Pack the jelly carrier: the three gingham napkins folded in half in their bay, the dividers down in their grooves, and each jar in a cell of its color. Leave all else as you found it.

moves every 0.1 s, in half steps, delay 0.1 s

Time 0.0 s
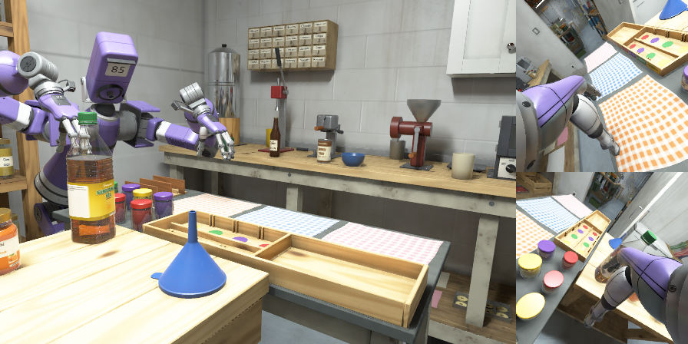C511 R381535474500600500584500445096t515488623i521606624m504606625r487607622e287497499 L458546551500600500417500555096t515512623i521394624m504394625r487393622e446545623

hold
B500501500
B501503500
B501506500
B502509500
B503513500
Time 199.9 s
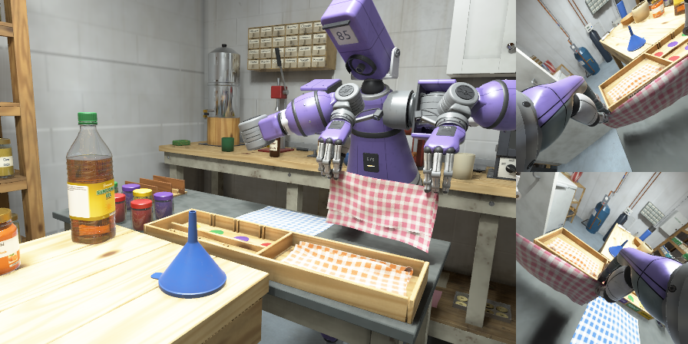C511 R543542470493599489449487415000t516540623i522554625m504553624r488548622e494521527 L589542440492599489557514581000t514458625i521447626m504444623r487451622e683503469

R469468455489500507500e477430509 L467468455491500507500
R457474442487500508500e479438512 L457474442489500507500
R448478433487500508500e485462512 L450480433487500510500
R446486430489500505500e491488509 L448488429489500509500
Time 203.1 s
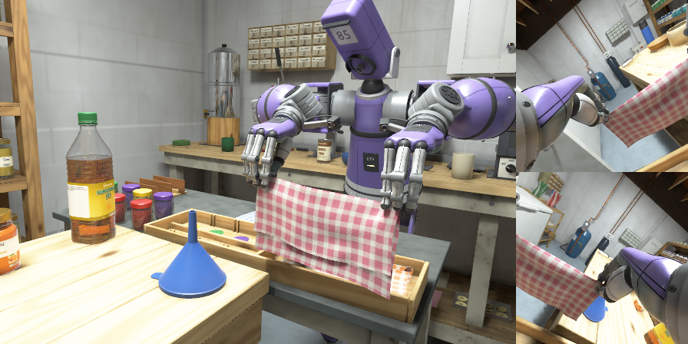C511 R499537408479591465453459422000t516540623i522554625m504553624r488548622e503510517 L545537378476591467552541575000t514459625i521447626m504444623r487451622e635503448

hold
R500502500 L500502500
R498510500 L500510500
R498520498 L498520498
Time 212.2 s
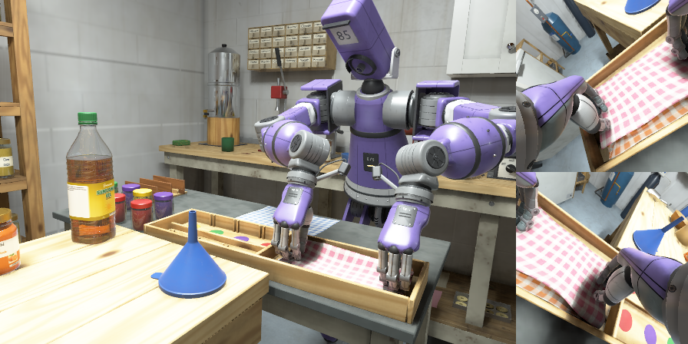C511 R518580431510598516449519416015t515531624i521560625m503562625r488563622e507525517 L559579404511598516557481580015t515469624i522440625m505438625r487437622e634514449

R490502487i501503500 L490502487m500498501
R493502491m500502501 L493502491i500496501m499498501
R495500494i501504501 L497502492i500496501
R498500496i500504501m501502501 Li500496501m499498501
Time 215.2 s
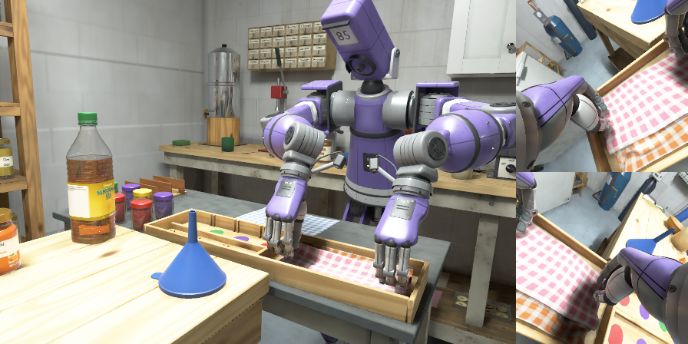C511 R515572426508599513449516416017t515531624i521563625m504562625r488563622e508520515 L556572400509599513557484580017t515469624i521437626m504437625r487437622e632510448

R511460525489500507500 L514460519487500510500
R513462529487500508500 L521462522487500510500
R514466533487500508500 L521464524489500509500
R511474529491500505500 L518472520491500507500
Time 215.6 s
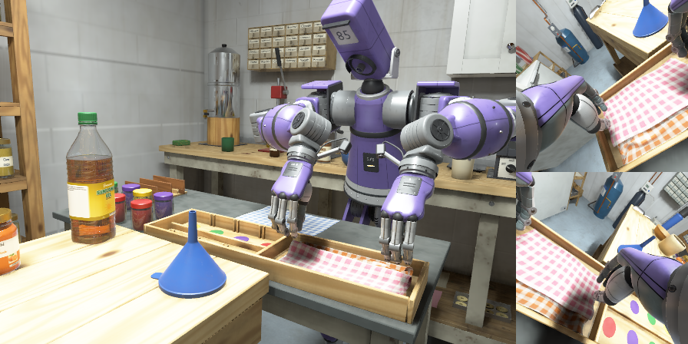C511 R517564430502600504448505415017t515531624i521563625m504562625r488563622e500519521 L559564403503600504558495582016t515469624i521438625m504437625r487437622e643507449

R506484519494500503500 L514484515494500505500
R503492510
L502498502
R500502500500500500500
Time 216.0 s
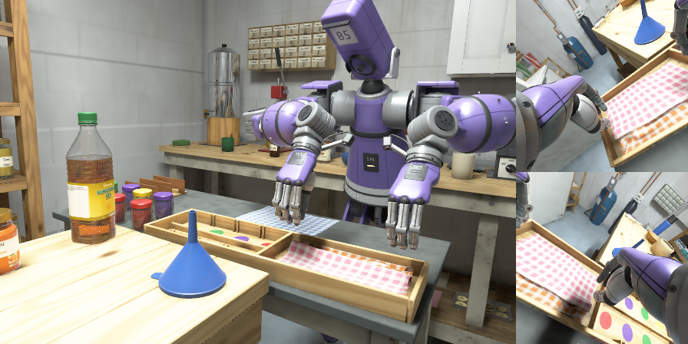C511 R518561434500600500448500415017t515531624i521563625m504562625r488563622e497519523 L561561406500600500558500582016t515469624i521438625m504437625r487437622e647506450

L500500500
hold
R498498504t500496500i500504500m500504500r500504500 L498500504t500504500i500495500m500496500r500496500
R496494521t500490500i500510500m500510500r500510500 L496496521t500510500i500490500m500491500r500490500
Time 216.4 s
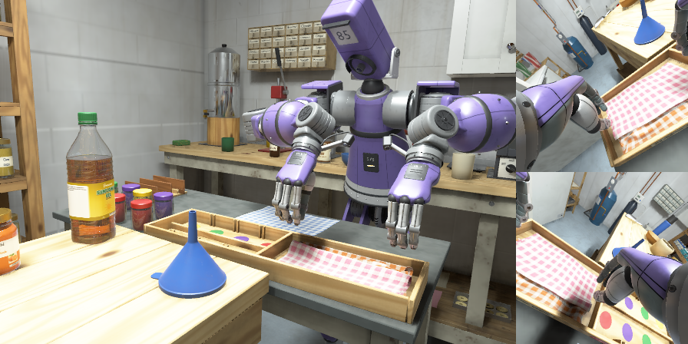C511 R518561434500600500448500415017t515531624i521563625m504563625r488563622e497519524 L561561406500600500558500582017t515469624i521438625m504437625r487437622e647506450

R491490541t500485500i500515500m500515500r500511500 L493490541t500515500i500485500m500485500r500485500
R485486564t500483500i500517500m500517500r500513500 L489484562t500517500i500483500m500483500r500484500
R481484577r500512500e450494558 L484484574m500488500r500488500
R479488583e449492564 L481488581
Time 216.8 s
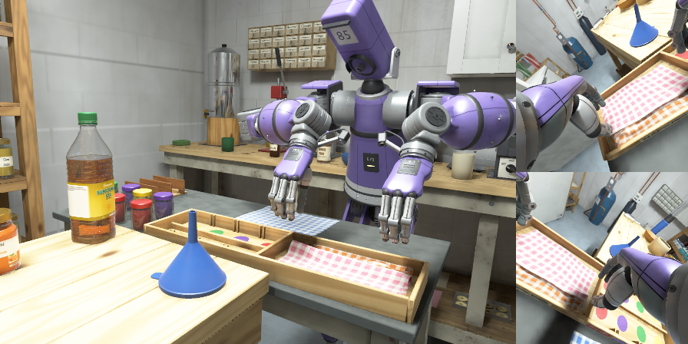C511 R516559443500600499448499415050t515515624i521580625m504579625r488577622e489519532 L559559415500600500558500582049t515485625i521421625m504420625r487421622e648505450

R479492583 L481492583e488490497
R477498583 L479498583e481490496
R475500581 L479500579
R476506585 L479506583
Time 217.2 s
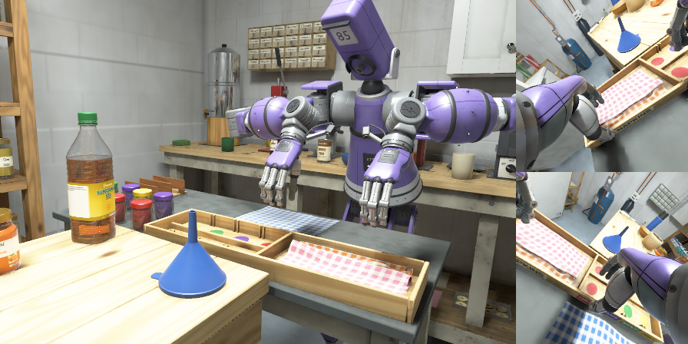C511 R511557460500600499448499415058t515510624i521583625m504583625r488583622e480519546 L555557431500600500558500582057t515489624i521417625m504417625r487416622e645504449

R476508585 L477508583500500500500
R475512583 L477512583
R473514580 L477514581
R471518582e482494591 L475516581e445506496
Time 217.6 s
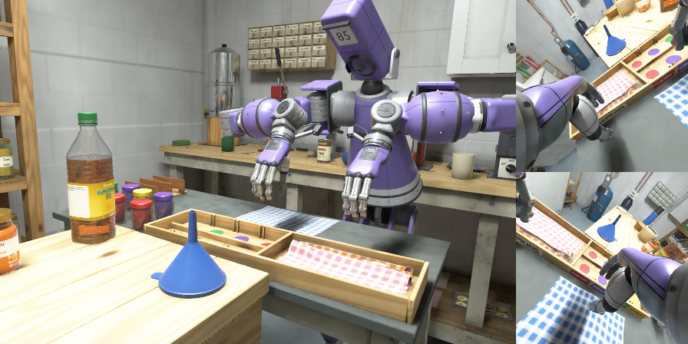C511 R506559477500600499448499415058t515510624i521583625m504583625r488583622e474520563 L550559448500600500558500582057t515489624i521417625m504417625r487416622e637506448

R471518580e486490592 L473518580e439506499
R471520580e492490591 L473520578e436510503
R470522576 L472524574e434516504
R470524570 L469526566e430518508
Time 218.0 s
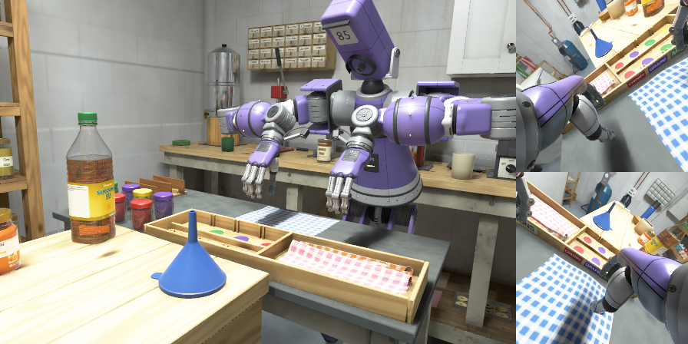C511 R500563494500600499448499415058t515510624i521583625m504583625r488583622e472518583 L545563465500600500558500582057t515489624i521417625m504417625r487416622e624508448

R469530566 L467532562
R467540566 L467540560
R467546562 L468544556
R475540547 L473538543
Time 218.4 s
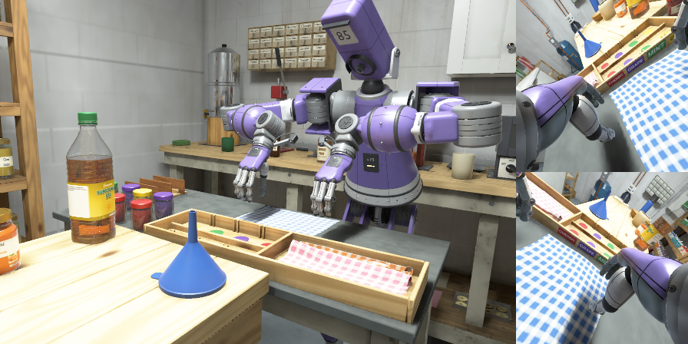C511 R493570508500600500448500415058t515510624i521583625m504583625r488583622e475515600 L538570477500600500558500582057t515489624i521417625m504417625r487416622e610514451

R483526530 L481526526
R491512513 L493514511
hold
hold
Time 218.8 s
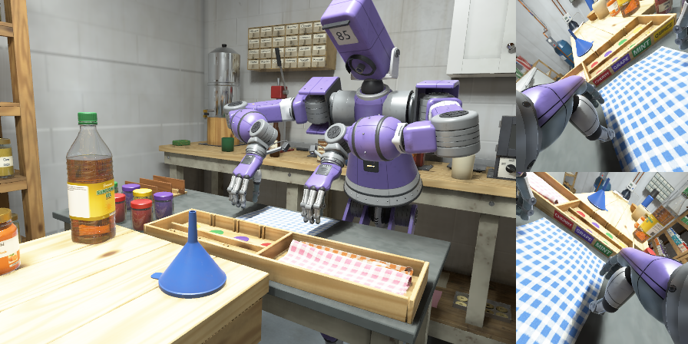C511 R490575513500600500448500415058t515510624i521583625m504583625r488583622e476514605 L535575482500600500558500582057t515489624i521417625m504417625r487416622e606517453

R502510500 L500508500
R502520500 L500518500
R502528500 L500528500e498508502
R502528500502500500500 L500530502502500500500
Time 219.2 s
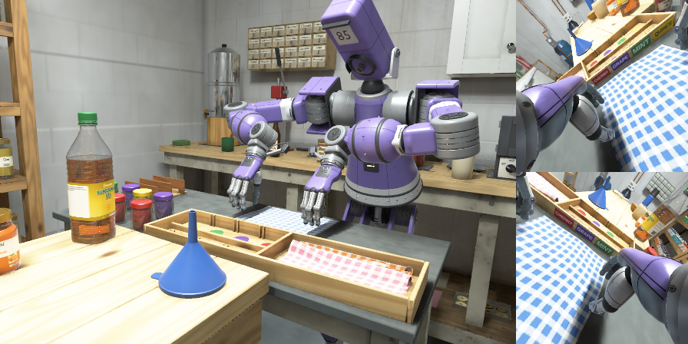C511 R490577513500600500448500415058t515510624i521583625m504583625r488583622e476516604 L535577482500600500558500582057t515489624i521417625m504417625r487416622e606519453

R500526500 L500528502
R500522500 L500522500
R500516500 L500516500
R500510500 L500510500
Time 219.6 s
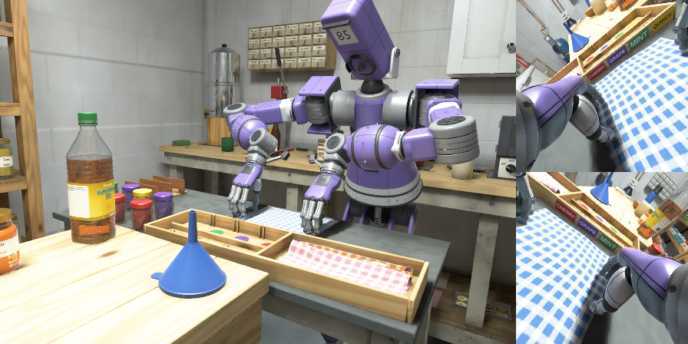C511 R490582513500600501448501415058t515510624i521583625m504583625r488583622e476517603 L535582482500600501558499582057t515489624i521417625m504417625r487416622e606521453

hold
hold
R500502502t500504500i500497500m500497500r500497500 L500502502t500495500i500503500m500503500r500503500
R502502504t500509500i500491500m500492500r500492500 L502502504t500490500i500509500m500508500r500508500
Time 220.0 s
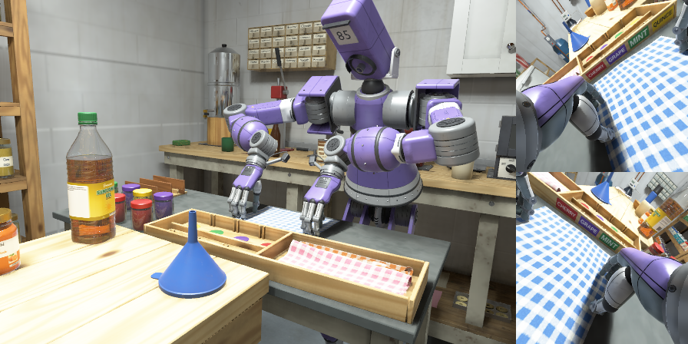C511 R490583513500600500448500414057t515511624i521583625m504583625r488583622e476518603 L535583482500600500558500582056t515489624i521417625m504417625r487417622e606521454

R503502506t500513500i500488500m500488500r500488500 L503502506t500487500i500512500m500512500r500512500
R503502506t500512500i500488500m500488500r500488500 L505502506t500489500i500512500m500512500r500512500
R502502504t500501500i500499500m501500500r500496500 L505502506t500499500i500501500m501500500r500505500
R502502504t500506499i499497499m501500500r500496500 Lt500494499i500503500m500501500r500504500
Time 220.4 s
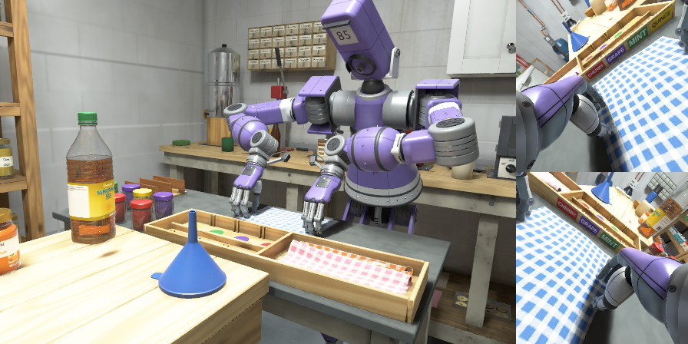C511 R491583514500600501448501415037t515520625i521572626m504572625r488570622e476517604 L536583483500600501558500582035t515478625i521428626m504428625r487429622e606521454

R502504504t501510498i499495499m500499500r500497500 L502504504t501491498i500505499m500501500r500503500
R502502504 L502502504
R504502504 L505502506i500506499m500503500r500502500
R503502506t500504500i500497500m500495500r500498500 L505502506t500497499i500505499m500503499r500502500
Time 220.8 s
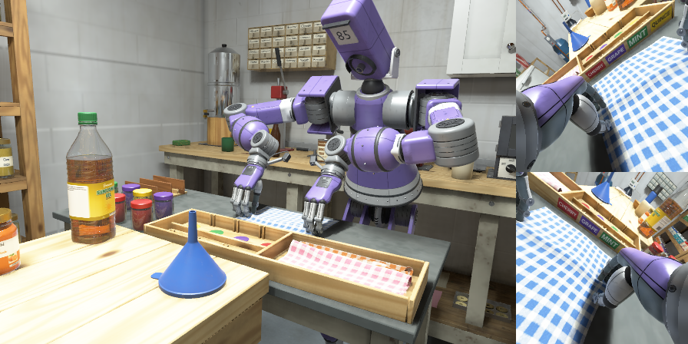C511 R491583515500600500448500414027t516529623i520567625m504573625r488567622e476517604 L536583484500600500558500582025t516470623i521432625m504427625r487432622e606522454

R503502506i500497500r500498500 L505502506t499505501i500500501m500502500r500499500
R503502506t499496502i501501501m500495500r500502500 L505502506t499505502i500498501m500501500r500501500
Rt499499500i501500500m500498499r500498500 Lt499506502m500500501r500498500
Rt499496501i500502501m500497500r500502500 Li500499500m500502500r500499500
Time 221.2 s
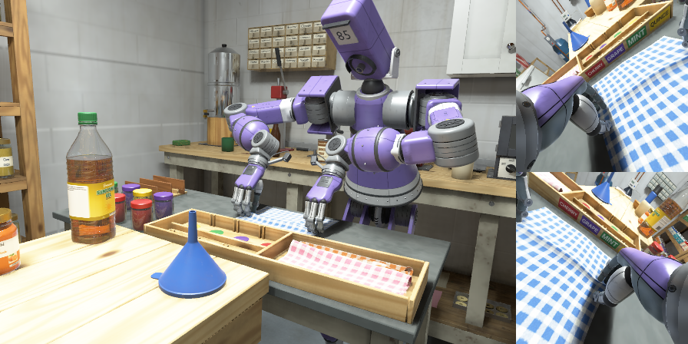C511 R492583516500600500448500415026t515528624i521567625m504570625r488567622e477517605 L536583485500600500558500582030t515474624i521432625m504427625r487433622e606522454

Rm500497500 Lt500496499i500503499r500503500
R500500500t500497500i500501500 L500500500500500500500t501491498i500506499m500504499
Rt500497500
Ri500502500
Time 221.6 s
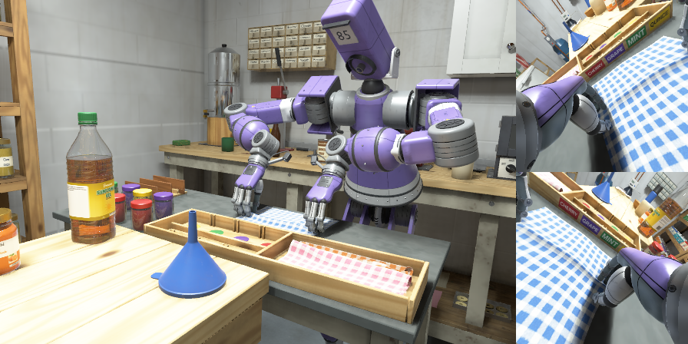C511 R492583516500600501448500415027t515526624i521568625m504568625r488568622e477517605 L537583485500600500558500582019t516468623i521436624m504430625r487435622e606522454

Rt500499500 Lt500497500i500502500m500502500r500502500
Lt500498500i500502500
Rt500501500i500501500 Lt500501500i500501500
Lr500502500
R500502500 L500502500t499503501
Lt499507502i500495501m500501501r500499500
Lt499508502i500494501m500500501r500493500
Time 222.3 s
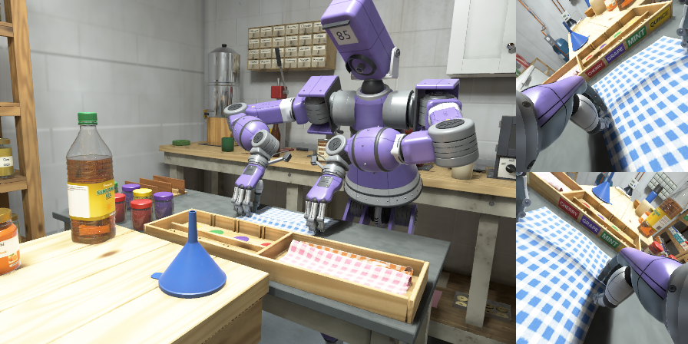C511 R492583516500600501448500414028t515526624i521568625m504568625r488568622e477517605 L537583485500600500558500582017t516467623i521438625m504432625r487438622e606522454

Lt500506501i500493501
Ri500500501 Lt500504500i500496500
Rm500498500r500498500 Lt500498500i500501500m500501500r500502500
R498502500t500504500i500495500m500495500r500494500 Lt500494500i500505500m500505500r500506500
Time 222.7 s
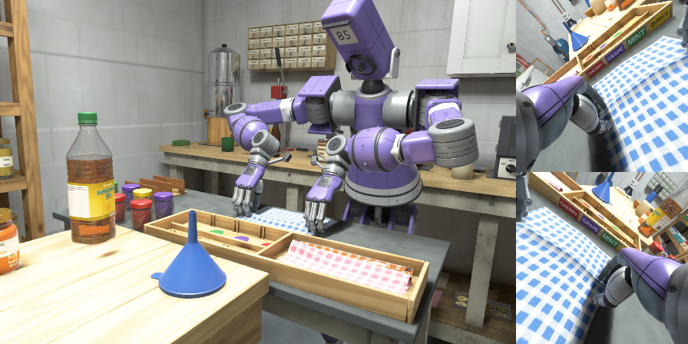C511 R492583516500600500448500415027t515526624i521568626m504568625r488568622e477517605 L537583485500600500558500582026t515474624i521432625m504432625r487432622e606522454

R498504498i500494500m500495500 Li500504500
R498504498500500500500i500493500m500495500r500494500 Lt500494500i500505500m500505500r500506500
R498504498t500504501i500493500m500494500r500494500 L500502500t500495500i500505500m500506500r500506500
R498504498t500503500i500492499m500494499r500494500 Lt500495500i500505500m500506500r500506500
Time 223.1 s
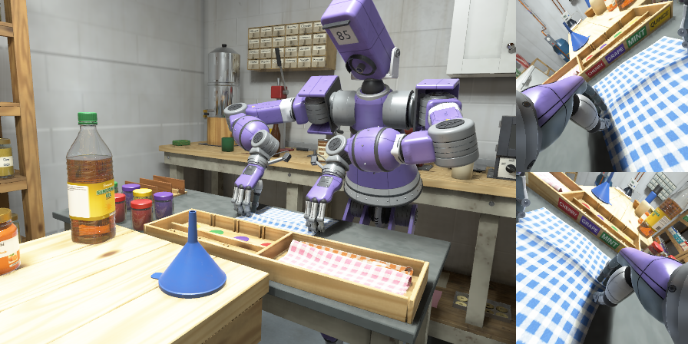C511 R491583515500600500448500414019t515529624i521564626m504563626r488561622e476517605 L536583485500600500558500582016t515468625i521437625m504435626r487439622e606522454

Rt500504500i500491499m500494500r500494500 L500504500t500495500i500505500m500506500r500506500
R500504498t500506500i500492499m500494500r500494499 L500504500t500495500i500505500m500507499r500506500
R498504496i500494500m500495500r500494499 L500504500t500494500i500505500m500504499r500506500
Rt500506500i500494500m500494500r500494500 Lt500494499i500506499m500501499r500506500
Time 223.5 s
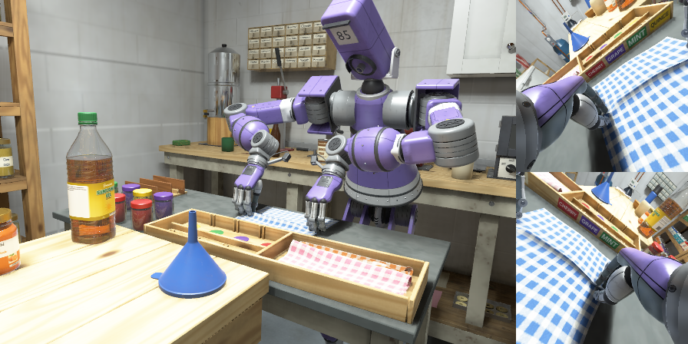C511 R491583515500600500448500414009t515531625i521555626m504555626r488554622e476517604 L536583485500600500558500582006t515463625i521443626m504441626r487446622e606522454

R496504496t500502499i500494500m500494500r500495500 Lt500492499i500507499r500506499
R495504494i500493499m500495500r500496500 L498504498t500497499i500508499
Rt500508498i500497499m500499499 Lt500493498i499504499m500502500r500499500
Rt501516496i499496498m500499498 L500504498500500498500t501486495i499508497m500504499
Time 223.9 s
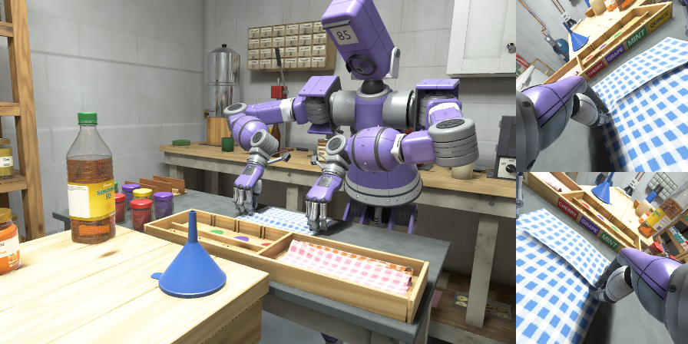C511 R491583514500600501448501414004t515530625i521549625m504549626r487548622e476517604 L536583485500600500558500582005t515463626i522445627m504441625r487453621e605522454

Rt502522494i499494497m500498498 Lt501479493i499510495m500506498
Rt502521493i499492496m500497498 Lt502480493i499511495
hold
hold
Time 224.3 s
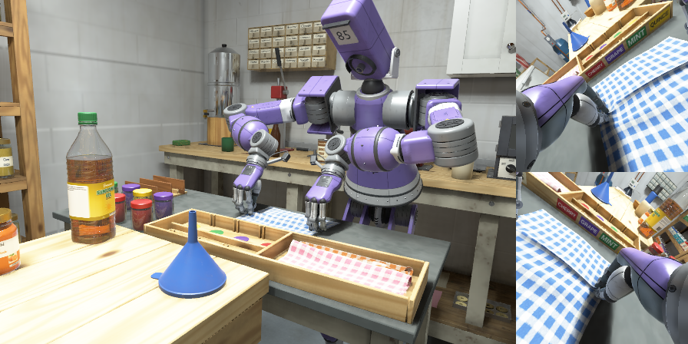C511 R491583514500600500448500415000t515536625i521547625m504548623r487547621e476517604 L536583485500600500558500582000t515458625i521444626m504444625r487450622e605522454

hold
R500500502 L500500498
R500494502 L502494498
R500488500 L502488498
R500482500 L502482500
R500478500m501498500 L500478500
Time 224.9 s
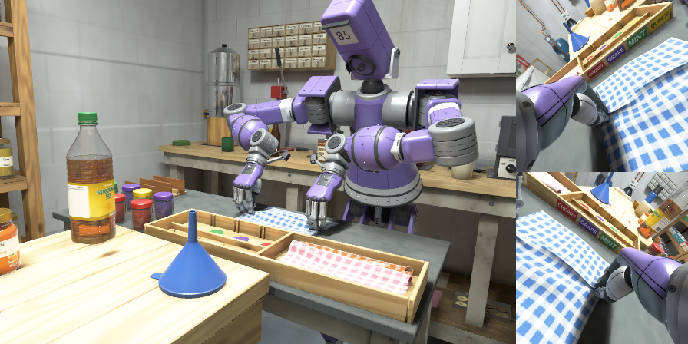C511 R491581514500600500448500414000t514536625i521547625m504548623r487547621e476517604 L536581484500600500558499582000t515457624i521444626m504444625r487450622e606521453

R500478500 L500478500
R500478500 L500478500
R500480502m500498499 L500478500
R498478502 L498478500
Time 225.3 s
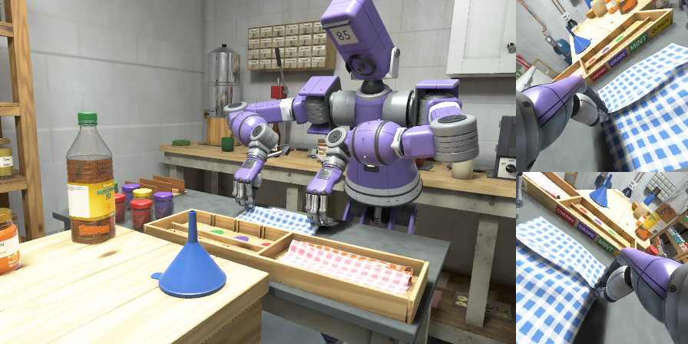C511 R491577514500600500448500414000t514536625i521547625m505548624r487547621e476515605 L536577484500600500558500582000t515457624i521444626m504444625r487450622e606519453

R500480500 L500480500
R500484498 L500484500e500486498
R500488500 L500488498e500486498
R500494500
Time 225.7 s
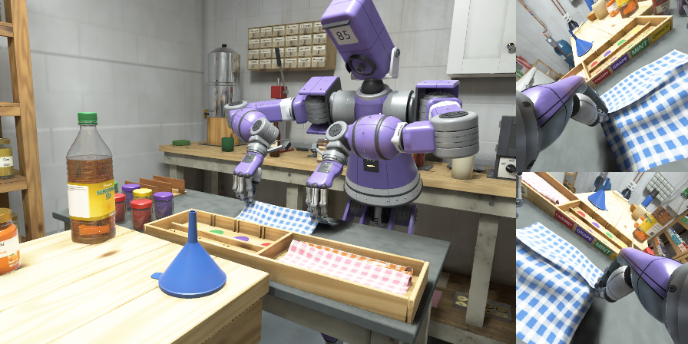C511 R491573514500600500448500415000t514536625i521547625m504547624r487547621e476514606 L536573484500600500558500582000t515457624i521444626m504444625r487450622e605516453

R500498500498500500500
hold
R500500500500500500500
hold
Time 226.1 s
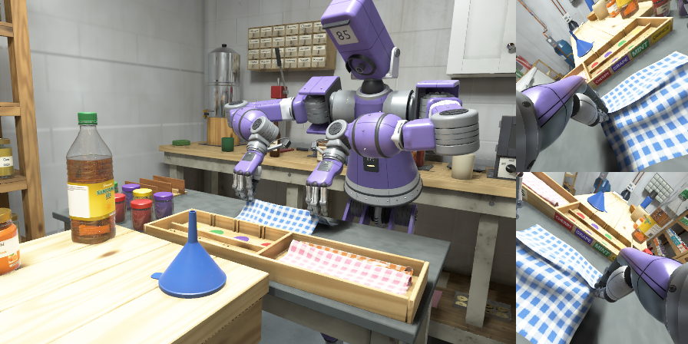C511 R491572514500600499448499415000t514536625i521547625m504547624r487547621e476514606 L536572484500600500558500582000t515457624i521444626m504444625r487450622e605516453

hold
R500490500 L500488500498500502500
R500478502498500500500 L500476500
R498462502498500502500 L500462500
